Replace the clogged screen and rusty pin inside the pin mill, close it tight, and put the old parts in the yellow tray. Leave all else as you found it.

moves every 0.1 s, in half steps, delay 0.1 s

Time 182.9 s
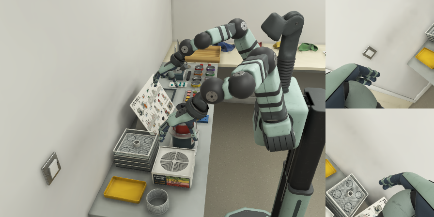C533 R498653528500600500402500521081t513489603i520589604m505590605r492534556e583601557 L508637415501600500598499479081t513510603i518411604m503411605r489410602e577593450

R504498500e530478465
Re530478461
Re528482459
Re526486457
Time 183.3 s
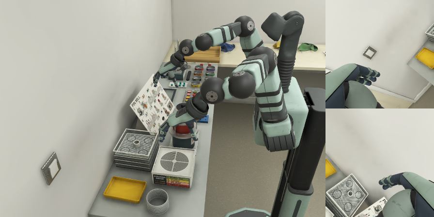C533 R499653527500600500402500521081t513489603i520589604m505590605r492534555e589596549 L508637415501600500598500479081t513510603i518411604m503411605r489410602e577593451

Re523490455
R502498504e521494454
Re519498452
Re515500450
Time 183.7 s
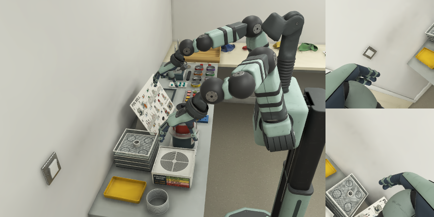C533 R498653528500600500402500521081t513489603i520589604m505590605r492534555e595594540 L508637415501600500598499479081t513510603i518411604m503411605r489410602e577593450

Rt500501500i500496501m500499500e511502453
R505504514500504502500t500505501i500493501m500495500e507502467
R509510531500508500500t500508501i500490501m500492500e505500487
R516518559500514500500t500510501i500490500m500490500
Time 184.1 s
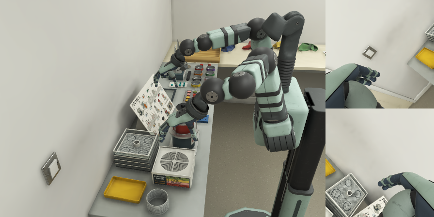C533 R499654530500600500403500523076t513494604i520581606m505585605r492534555e597594533 L508637414501600500598499479081t513510603i518411604m503411605r489410602e577593450

R521526580500520500500t500510500i500490500m500489500
R527536600500524500500t500510500i500490500m500489500
R530540611500524500500t500511500i500489500m500489500
R531542619500524500500t500511500i500496500m500489500
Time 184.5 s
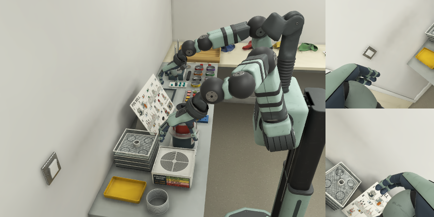C533 R504661550500600500408500538050t513507604i520568606m505571605r492534555e598593537 L508637415501600500598499479081t513510603i518411604m503411605r489410602e577593451

R531544619500524500500t500505500i500496500m500495500
R534544617500524500500t500504500i500497500m500495500
R538544615500524500500t500499500i500499500m500499500
R552546607500524500500t500509499i500496499m500495499r500500499
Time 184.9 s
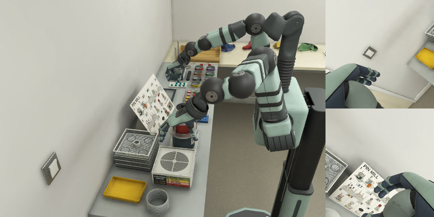C533 R511671577500600499417500556039t513513605i520564606m505564605r492534555e597593546 L508637415501600500598499479081t513510603i518411604m503411605r489410602e577593450

R563548600500524500500t499500500i500499500m500499500r500499500
R578548588502524500500t500502500i500498500m500498500r500500501
R587550579502524500500t500499500i500501500m500501500r500500501
R594550573500524500500m500501500
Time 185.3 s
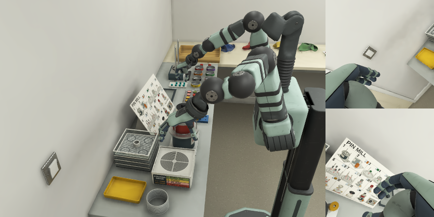C533 R525680594500600500426500568034t513516604i520562605m505562605r492534556e599592554 L508637415501600500598499479081t513510603i518411604m503411605r489410602e577593450

R596550568500524500500
R598550568500524498500
R596550568500524498500e503506530
R587548561500526500500e481508508
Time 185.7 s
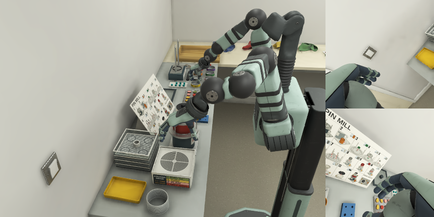C533 R545691608500600499439500580035t513516604i520563605m505563605r492534556e603593561 L508637415501600500598499479081t513510603i518411604m503411605r489410602e577593450

R576542552500524500500e461510492
R559528540502518500500e459510488
R541518528502512500500e467510491
R522508514500508500500e479506496
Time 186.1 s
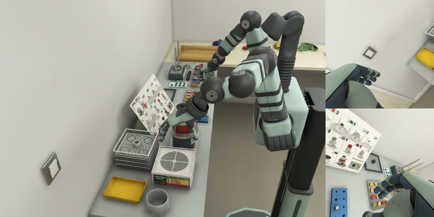C533 R557698617500600500451500587035t513516604i520563605m505563605r492534556e596595560 L508637415501600500598499479081t513510603i518411604m503411605r489410602e577593450

hold
R504500500
hold
hold
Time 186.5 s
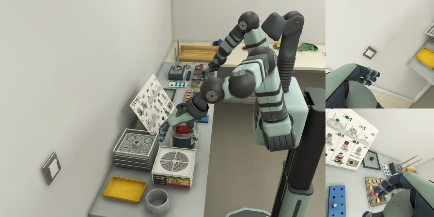C533 R558698618500600500452500588035t513516604i520563605m505563605r492534556e595595560 L508637415501600500598499479081t513510603i518411604m503411605r489410602e577593450

L500500500
L494506503500502498500
L487512509498504498500
L479520514496508496500e486506501
L470528521495510494500e484506500
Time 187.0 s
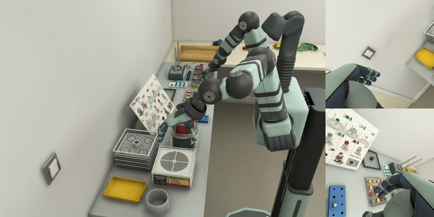C533 R558698618500600500452500588035t513516604i520563605m505563605r492534556e595595560 L506639416502600499597498477081t513510603i518411604m503411605r489410602e575594451

L463536528495512494500e476510501
L457544535495514492500e468512505
L452554543493518493500e466516504
L449562552493520491500e462518504
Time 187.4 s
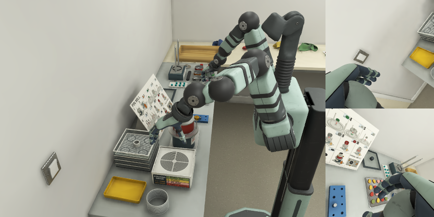C533 R558698618500600500452500588035t513516604i520563605m505563605r492534556e595595560 L496649424507600494594491466081t513510603i518411604m503411605r489410602e569596451

R502498500 L448570562493522491500e458522506
L447578570495524490500e456524507
L450586580497526492500e454528507
L455592589497528492500e454530507
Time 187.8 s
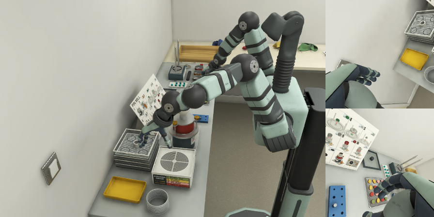C533 R558698618500600500452500588035t513516604i520563605m505563605r492534556e595595560 L486663436512599489587484453081t513510603i518411604m503411605r489410602e560601453

L462598601499530492500e453534509
L471600610501530492500e453538509
L482600617503528492500e453542509
L491598624505528493500e455544511
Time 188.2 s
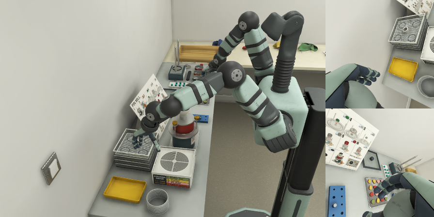C533 R558698618500600500452500588035t513516604i520563605m505563605r492534556e595595560 L478686461517598486572478434081t513510603i518411604m503411605r489410602e551608454

L502592631507528493500e457546511
L510584636508528495500e461546512
L519572641508528499500e466546518
L523558644510528503500e472544521
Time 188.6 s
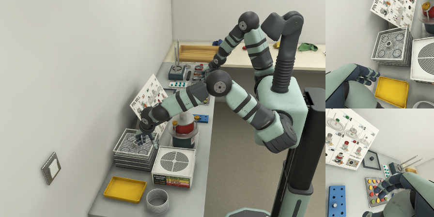C533 R558698618500600500452500588035t513516604i520563605m505563605r492534556e595595560 L479703486518598487558479422081t513510603i518411604m503411605r489410602e543617458

L529542646509526507500e477540527
L533526645509526509500e483536530
L539514643509524511500e490534535
L545504636507522513500e494532537
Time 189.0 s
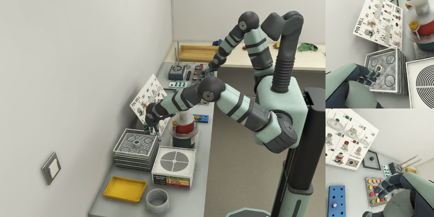C533 R558698618500600500452500588035t513516604i520563605m505563605r492534556e595595560 L484711516511599491543487411081t513510603i518411604m503411605r489410602e540625464

L552494627507522513500e498528536
L557488619507520511500e498528534
L559484606507516509500e500528534
L560480592507514507500e501526532
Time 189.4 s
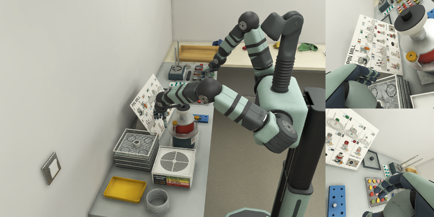C533 R558698618500600500452500588035t513516604i520563605m505563605r492534556e595595560 L494710543502600494531494405081t513510603i518411604m503411605r489410602e540630471

L559478578507514505500e501524530
L557478566504512502500e503522528
L556478556504510502500e503520526
L553480547504508500500e504518522
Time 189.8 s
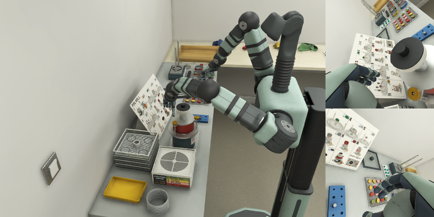C533 R558698618500600500452500588035t513516604i520563605m505563605r492534556e595595560 L505706560499600498522498403081t513510603i518411604m503411605r489410602e540634476

L546478537504508500500e504514520
L543482530502506498500e504514518
L537484522502506498500e504512516
L530486515e503510512
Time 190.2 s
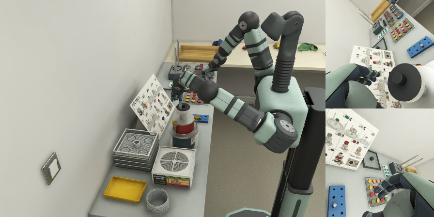C533 R558698618500600500452500588035t513516604i520563605m505563605r492534556e595595560 L515702568499600500517500402081t513510603i518411604m503411605r489410602e541636480

L523488510500504500500e503510510
L517492506
L510496501
L506496497
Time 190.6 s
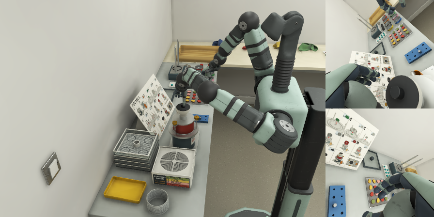C533 R558698618500600500452500588035t513516604i520563605m505563605r492534556e595595560 L519700571500600500515500401081t513510603i518411604m503411605r489410602e542637481

hold
hold
hold
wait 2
L503498494
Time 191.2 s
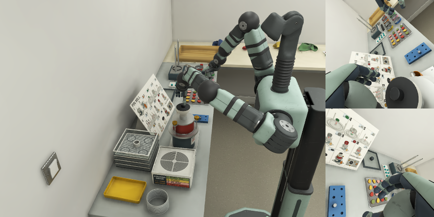C533 R558698618500600500452500588035t513516604i520563605m505563605r492534556e595595560 L519700570500600500515500401081t513510603i518411604m503411605r489410602e542636481

hold
hold
hold
L504512502
L509524505
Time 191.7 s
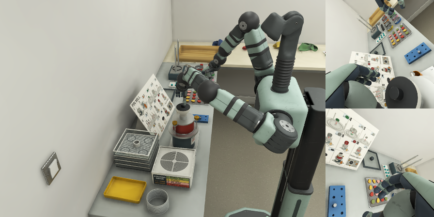C533 R558698618500600500452500588035t513516604i520563605m505563605r492534556e595595560 L519700570500600500515500401081t513510603i518411604m503411605r489410602e542637481

L509534507
L507536505502500500500
L506534501
L504530498
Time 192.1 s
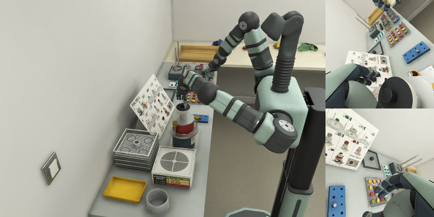C533 R558698618500600500452500588035t513516604i520563605m505563605r492534556e595595560 L520707572500600500515500401081t513510603i518411604m503411605r489410602e541641482

R502498496 L502526498
L504524498
L504514498
hold
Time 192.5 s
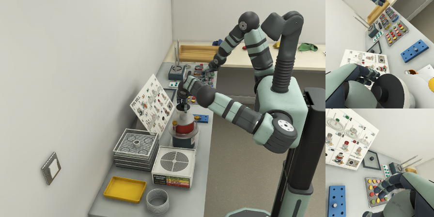C533 R558698618500600500452500588035t513516604i520563605m505563605r492534556e595595560 L520713572500600500515500401081t513510603i518411604m503411605r489410602e540643483

hold
L502498496t500499501i500502501m500502500r500502500
Lt500496501i500505501m500505500r500505500
Lm500505500r500505500
Lt500494501i500505500m500505500r500505500
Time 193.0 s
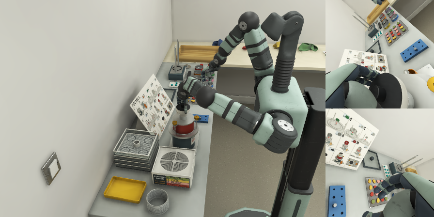C533 R558698618500600500452500588035t513516604i520563605m505563605r492534556e595595560 L520713572500600500515500401081t513508604i518415605m503414605r490414602e540643483

Lt500493500i500505500m500505500r500505500
Li500505500m500505500r500505500
Lt500499500i500501500m500501500r500506500
Lt500492502i500504501m500502500
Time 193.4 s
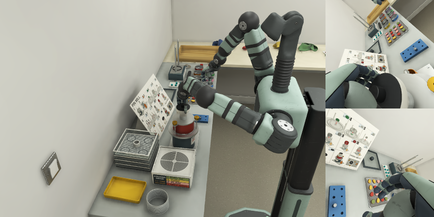C533 R558698618500600500452500588035t513516604i520563605m505563605r492534556e595595560 L520713572500600500515500401073t513504604i518419605m503418605r490420602e540643483

Lt500485502i500508501m500504500
Lt500480502i500510501m500505500r500502500
Lr500503500
L502496498t500481501i499511501m500506500
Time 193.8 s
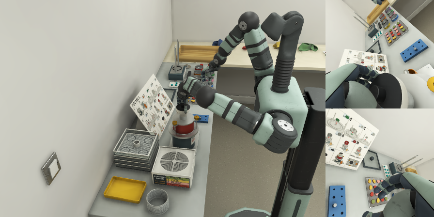C533 R558698618500600500452500588035t513516604i520563605m505563605r492534556e595595560 L520713572500600500515500401071t513503605i518419605m503418605r489422602e540643483

L502484498
L502470498
L502456496
L503452490
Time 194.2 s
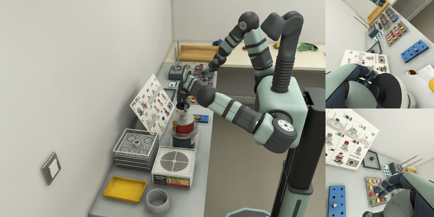C533 R558698618500600500452500588035t513516604i520563605m505563605r492534556e595595560 L520708572500600500515500401071t513502605i518419605m503418605r489422602e541641482

L502456466e488476467
L501468436
L500484409
L501500399
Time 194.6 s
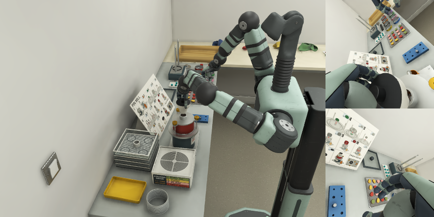C533 R558699618500600499452500588035t513516604i520563605m505563605r492534556e595595560 L520702564499600500515500401071t513502605i518419605m503418605r489422602e537635470

L501512397
L502520401t498481500
L504528405e479512414
L502532405e483520415
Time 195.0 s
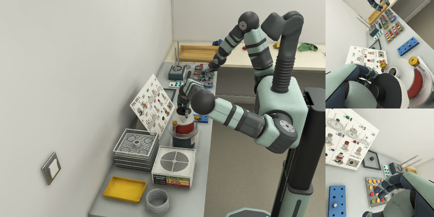C533 R558698618500600500452500588035t513516604i520563605m505563605r492534556e595595560 L520705543499600501515501401071t513502605i518419605m503418605r489422602e532634451

L502536405
L500538405
L502538407500502498500t501482501
L502538407
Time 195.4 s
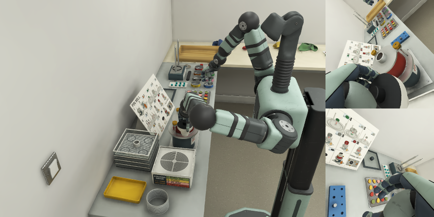C533 R558698618500600500452500588035t513516604i520563605m505563605r492534556e596595560 L520713524499600500515500401071t512502604i518419605m503418605r489422602e530638433

L502538407
L500540407e511532418
L500540409
L502538409
